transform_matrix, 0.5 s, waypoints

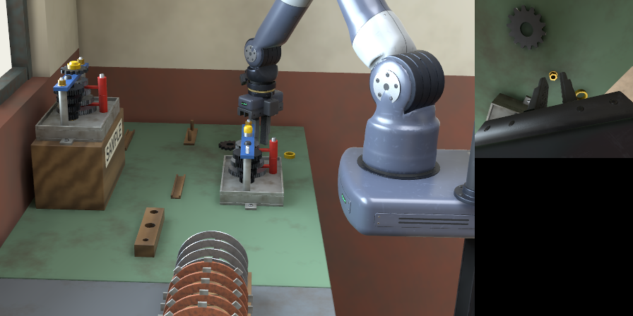R 335 -324 35, 0 -1 -100, -70 -71 0, 23. Camera 368 1437 669, 1 -93 -36, -100 -2 2
matrix: 0.711 -0.704 0.005 0.335 -0.704 -0.711 -0.006 -0.324 0.008 0.001 -1.000 0.035; gripper: 0.023

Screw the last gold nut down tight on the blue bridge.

matrix: 0.724 -0.690 0.005 0.335 -0.690 -0.724 -0.006 -0.324 0.008 0.001 -1.000 0.015; gripper: 0.022
